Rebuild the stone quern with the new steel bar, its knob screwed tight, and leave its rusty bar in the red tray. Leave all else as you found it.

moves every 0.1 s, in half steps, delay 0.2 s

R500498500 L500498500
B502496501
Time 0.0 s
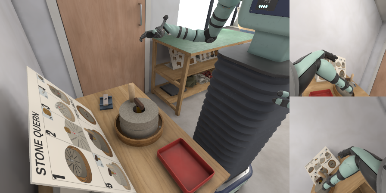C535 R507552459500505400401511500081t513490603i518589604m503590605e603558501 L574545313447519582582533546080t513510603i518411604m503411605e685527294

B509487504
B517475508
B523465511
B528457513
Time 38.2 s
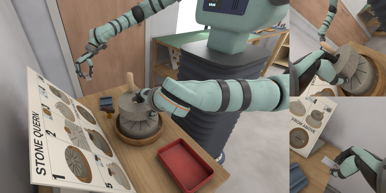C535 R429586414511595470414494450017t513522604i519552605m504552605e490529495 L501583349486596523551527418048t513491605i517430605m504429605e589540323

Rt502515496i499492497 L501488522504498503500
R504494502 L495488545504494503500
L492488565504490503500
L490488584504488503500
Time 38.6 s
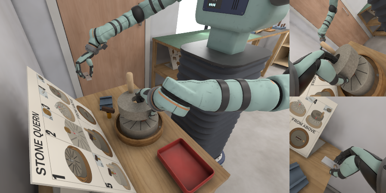C535 R429586414511595470414494450017t513522604i518552605m504552605e490529495 L500583353485596523552528419048t513491605i517430605m504429605e589541324

L487488592504488503500e491518525
L487488594505486505500e487520528
L488488596505486505500e486522532
L488490596505486505500e483524538
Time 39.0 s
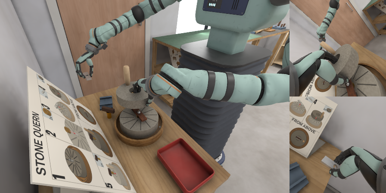C535 R429586414511595470414494450017t514522604i518552605m504552605e490529495 L496583372482596522560528425048t513491605i517430605m504429605e587545329

L488490596505486505500e481524545
L489494592507486505500e484528552
L492518569505490505500e492528551
L497542543505494505500e499526544
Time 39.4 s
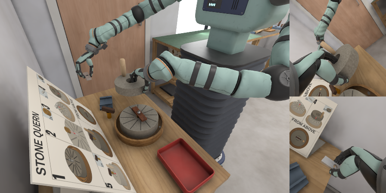C535 R429586414511595470414494450017t514522604i518552605m504552605e490529495 L493584393479596521568529432048t513491605i517430605m504429605e583550338

L502558520e504520534
L506562503e505516524
L506558497e502512520
L506550499t501464490i501521496m498512497e498510520
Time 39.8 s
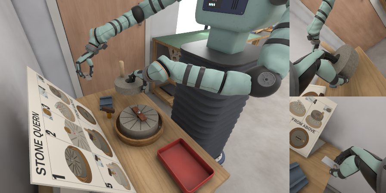C535 R429586414511595470414494450017t514522604i518552605m504552605e490529495 L491598399478595521569530434048t513491605i517431605m504429605e583554346

R504494502 L506532499e498506514
L506516499e499506510
L506508499e499506508
L506506499e497504504
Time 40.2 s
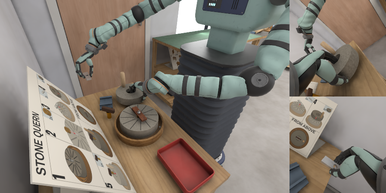C535 R429586414511595470414494450017t514522604i518552605m504552605e490529495 L492608399478595521569530434049t512491605i517431606m503429605e583556350

L504498500e496502502
Le498500502
Lt504464489i500520496
hold
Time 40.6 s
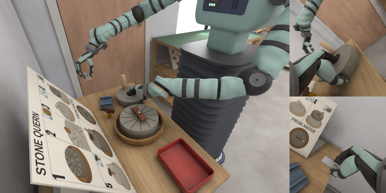C535 R429586414511595470414494450017t514522604i518552605m504552605e490529495 L492610399478595521569531434048t512491605i517431605m503429605e583556351

L504500502t503472494i500515498m499509498
L504498502t501490500i500505500m500503500
L504496500t500500501i500499500m500499500
Lt500501500i501499500m500499500
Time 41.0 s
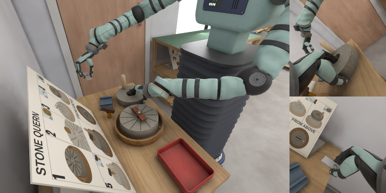C535 R429586414511595470414494450017t514522604i518552605m504552605e490529495 L492610399477595521569531435049t512492604i517431605m503429605e583556351

Ri499493498m500493497 L504496500t500501500i501498500m500498500
Lt500501500i500498500m500497500
Lt501505500i500494500m500494500
L504496500t501508499i500492500m500493500
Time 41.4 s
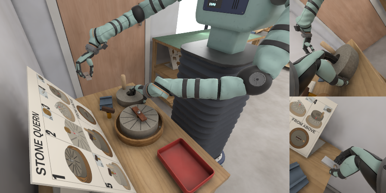C535 R429586414511595470414494450017t514522604i518552605m504552605e490529495 L492610399477595522569532435054t511495605i518429606m503427605e583556351

L504490500t501504500i500495500m500496500
L502472500t501501500i500499500m500500499
L502456500m500502500
L504448500t500498500
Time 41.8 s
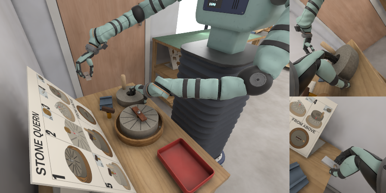C535 R429586414511595470414494450017t514522604i518552605m504551605e490529495 L492608399477595522569532435066t512501604i517422606m503421605e583556350

L504450498
L502468500500500500500t500499500
hold
hold
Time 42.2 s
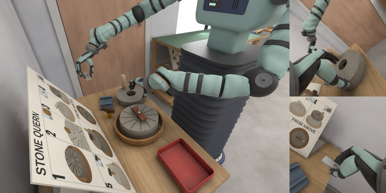C535 R429586414511595470414494450017t514522604i518552605m504551605e490529495 L492599399476595522569532435063t513499604i517422606m503423605e584555347

hold
L504472500t500495500i500504500m500505500
L504446500500498500500i500509500
L504446500504488498500t500495500i500504500m500505500
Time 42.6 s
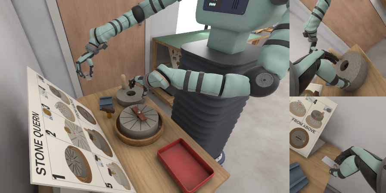C535 R429586414511595470414494450017t514522604i518552605m504551605e490529495 L492596399477595522569532435062t513498604i517423606m503424606e584554346

L502454500505476495500t500495500i500504500m500505500
L502464500507470493500t500499500i500499500m500501500
Rt500515496 L502470500509468493500t500491500i500506500m500503500
L503474496509466493500t500498500i500501500e515520526
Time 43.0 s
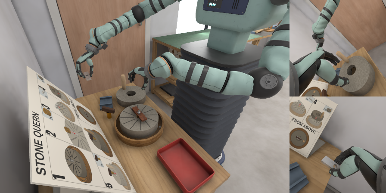C535 R429586414511595470414494450017t514522604i518552605m504551605e490529495 L492587399477595521579531448050t513492605i517429606m503430606e586556347

L505476487509464491500t500494500i500503500m500503500e512512513
L504480469509464491500t500502500i500499500m500501500e513508505
L504484453507466493500
L505486445507466493500
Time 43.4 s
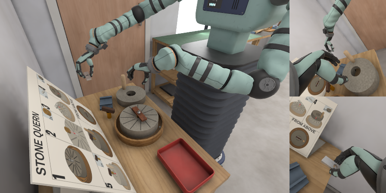C535 R429586414511595470414494450017t514522604i518552605m504552605e490529495 L492582396478595522592528473043t513488605i517432606m504432606e589559350

L507488441509466493500t500501500
L506490437507466493500e513504494
L506494437507466491500e510496483
L507498439509466491500e509498491
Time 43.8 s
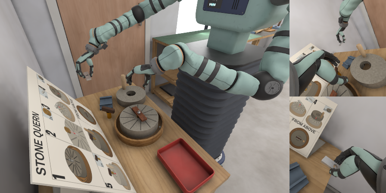C535 R429586414511595470414494450017t514522604i518552605m504552605e490529495 L493580381477595522597522503046t513490605i517431606m504432606e594561351

L506502437507466493500
L506506437507466493500
L507508439507466491500
Rt499514496i500492498 L506516449507466491500e501504506
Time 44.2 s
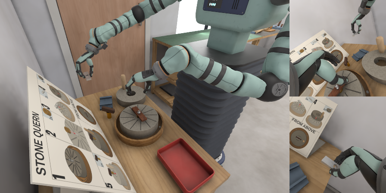C535 R429586414511595470414494450017t514522604i518552605m504552605e490529495 L493581368478595523595516527046t513490605i517431606m504432606e596561350

L505526461507466493500e500500496
L503530477505472493500e498500500
L503528494503480496500e496500502
L502518500502490498500e498496496
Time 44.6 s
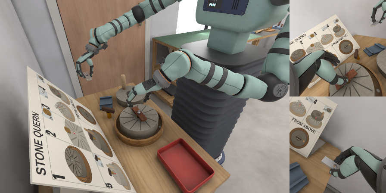C535 R429586414511595470414494450017t513522604i518552605m504552605e490529495 L494587359478595523586508551046t513490605i517431606m504432606e596562351

Le497494490
L504498500500500500500
L504498500
hold
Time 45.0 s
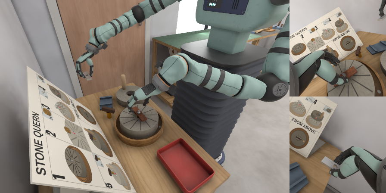C535 R429586414511595470414494450017t513522604i518552605m504552605e490529495 L494589360478595522584507554046t513490605i517431606m504432606e596561350

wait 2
L504514500t500495500i500504500m500506500
L506528499
L506532497i500505500m500506500
L506530497t500496500i500505500m500506500
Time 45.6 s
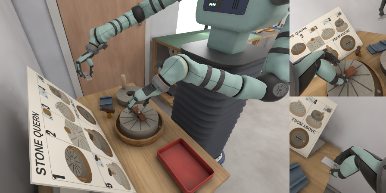C535 R429586414511595470414494450017t513522604i518552605m504552605e490529495 L494593359478595522584507554039t513487605i517434606m504436606e597562350

L506518499t500496500i500506500m500506500
Lt500496500i500506500m500506500
Rt501515496i500493498 Lt500495500i500507500m500506500
Lt500495500i500507500m500506500
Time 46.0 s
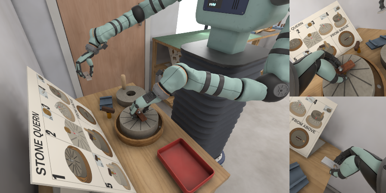C535 R429586414511595470414494450017t513522604i518552605m504552605e490529495 L495597359478595522584507554030t513483605i517439606m504442606e598562351

Lt500495500i500507500m500506500
Lt500495500i500507500m500501500
Lt500499500i500503499m500502499
Lt500494498i500505498m500504498
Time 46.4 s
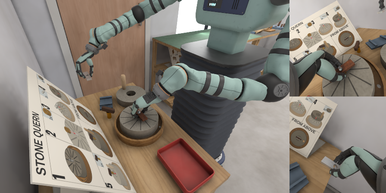C535 R429586414511595470414494450017t513522604i519552606m504552605e490529495 L495597359478595522584507554019t513478605i517447607m503447606e598562351

Lt501489497i500508497m500506498
Lt501486496i500510497m500507498
hold
Lm500506497
L504484500
L504470500
Rt502515496 L502462502e493496491
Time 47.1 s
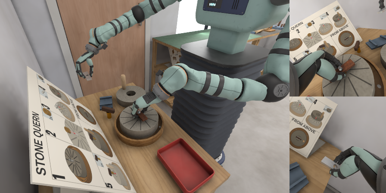C535 R429586414511595470414494450017t513522604i519552606m504552605e490529495 L495597359478595522584507554017t513477604i518447606m503448606e598562351

L505458495
L527468471
L548480446
L560492428
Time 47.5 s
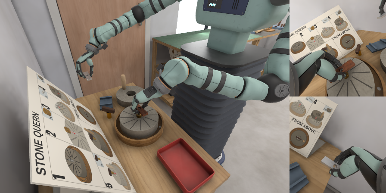C535 R429586414511595470414494450017t514522604i519552606m504552605e490529495 L496589358478595522584507554017t513478604i518448606m503448605e599561348

L567498419
L570502417502502500500
L569502419e568470447
L569502419e568464449
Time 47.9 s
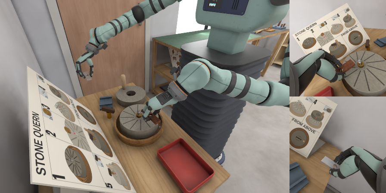C535 R429586414511595470414494450017t514522604i519552606m504551605e490529495 L511589339478595523584507553017t513478604i518448606m503448605e614559338

L569502421
L563508426
L556518435
L535534459
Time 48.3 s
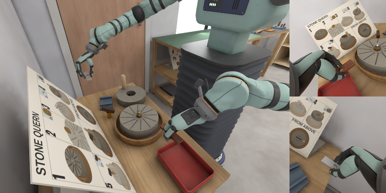C535 R429586414511595470414494450017t514522604i519552606m504551605e490529495 L525590322478595524585506553017t513478604i518448606m503448605e629551328

L512544486
L502528500
L500508502
L502498502498500500500
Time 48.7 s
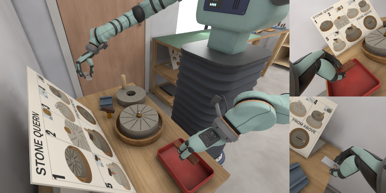C535 R429586414511595470414494450017t514522604i519552606m504551605e490529495 L530598316478595524585506553017t513478604i518448606m503448605e632550328

hold
hold
R521494487 L502504502496502497500
R541494469 L504516502491504493500
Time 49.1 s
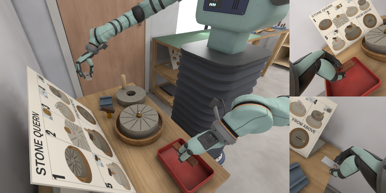C535 R429585414511595470414494450017t514522604i519552606m504551605e490529495 L530598316478595523585507553017t513478604i518448606m503448605e632550328

R559496455 L506528501487504494500
R572496443502500500500 L504538502487504494500
R579496438 L504540502491502495500
R581496438 L502534502t500486496m501505498
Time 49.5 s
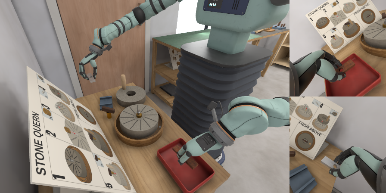C535 R441585404511595471414494450017t514522604i519552606m504551605e492533493 L531605316484597515587506550017t513478604i518448606m503448605e630552330

R581496438500498500500 L502524502
R579496438 L502516502
R579496436e515526454
R579496438e516524450
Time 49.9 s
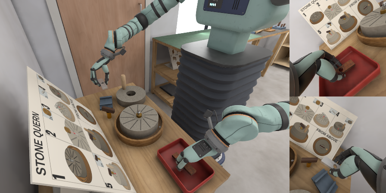C535 R456585392511595471414494449017t514522604i519552606m504551605e496540486 L531611316485598514587506549017t513477604i518448606m504448605e629554332

R579496438e522524447
R579496438502498498500
R581496438
R579498440
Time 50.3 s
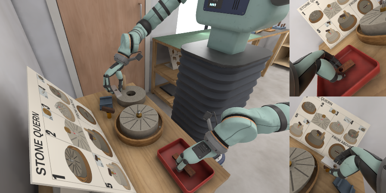C535 R476585375511595472414495449017t514522604i519552606m504551605e501546474 L531612316485598514587506550017t513477604i518448606m504448605e629554332

R575498440
R568502447
R544514468e520508465
R519524490e508502485 Lt502486496i499510496
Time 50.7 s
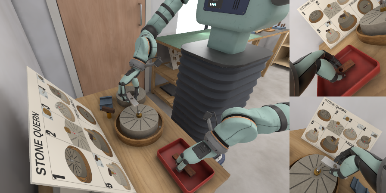C535 R490586363512595472414495448017t514522604i519552606m504551605e508550461 L531612316485598514587506550017t513477604i518448606m504448605e629554332

R504518500
R500506504
R500500504
hold
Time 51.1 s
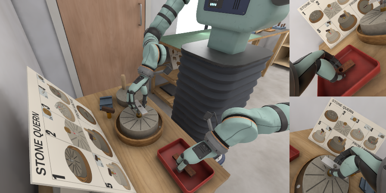C535 R494590360512595472414495448017t514522605i519552606m504551605e510551459 L531612316485598514587506550017t513478604i518448605m504448605e629554332

hold
hold
hold
L500496502
hold
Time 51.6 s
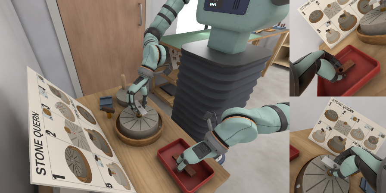C535 R494590360512595472414495448017t514522605i519552606m504551605e510551459 L531612316485598514587506550017t513478604i518448605m504448605e629554332

R498498504
L498496504
R498498504
hold
Li499509497m500504499
hold
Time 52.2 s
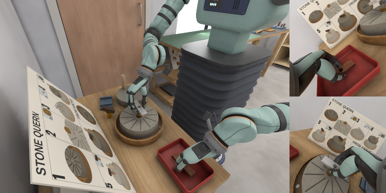C535 R494591360512595472414495448017t514522604i519552606m504551605e510551460 L531612316485598514587506550017t513478604i518448605m504448605e629554332

R502498502 Lt501492498i500505498m500502499
R502504502498498502500 L502496502t500499500i501501500m500500499
R500508504 Lt500501500i501499500m500499500
R500506504 L500494502t500501500i500499500m500498500
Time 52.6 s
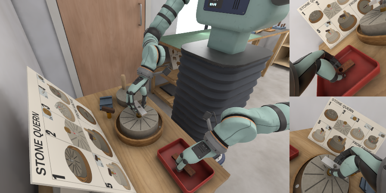C535 R494591360512595472415495448017t514522605i519552606m504551605e510551460 L531612316485598514587506550018t513478605i517447605m504448605e629554332

R500502502 Lt500502500i500498500m500498500
R498500502 L500494502t500503500i500497500m500497500
R500498502 L500488502t500507500i500491500m500491500
R502498502 L500474502t500505500m500491500
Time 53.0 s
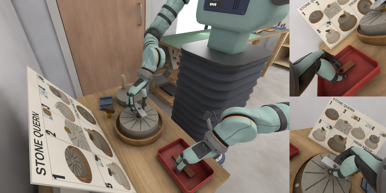C535 R494593360511595471415494448017t514522604i519552606m504551605e510551460 L531612316485598514587506550022t513480605i518446605m504446605e629554332

Rt500514496 L502460502t500503500i500494500
R501496506 L502448504i500497500
R501498506 L500446504
R500502502 L500452502
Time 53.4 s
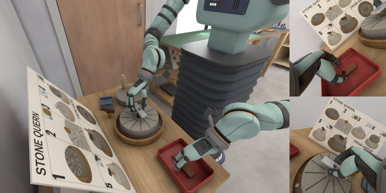C535 R494593360511595471415494448017t514522604i519552606m504551605e510551460 L531606316485598514587507550035t513485605i518438605m504437605e630552330

L500466502
R500498502 L500484502
L500494502
hold
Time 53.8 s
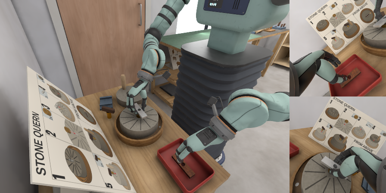C535 R494594360511595471415494448017t514522604i519552606m504552605e510551460 L531597316485598514587507550036t513485605i518437605m504436605e631550328

hold
R500504502
R500512502
R500512502
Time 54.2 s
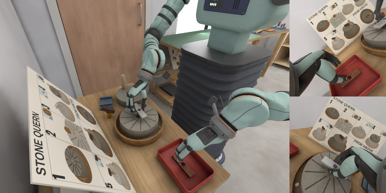C535 R494595360511595471415494448017t514522604i519552606m504551605e511551460 L531597316485598514587506550036t513485605i518437605m504436605e631550328

R502510504
R500508504
Rt501513497i499491497
hold
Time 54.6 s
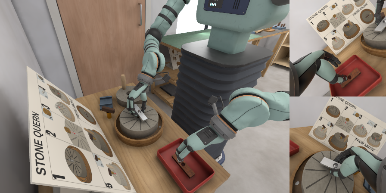C535 R494597360511595471415494448015t513523604i519552606m504549604e511552460 L531597316485598514587506550036t513485605i518437605m504436605e631550328

hold
Rt501507499i499495499m500498499
R500498502t500500499i500501500m500499500
Rt500499500m500501500
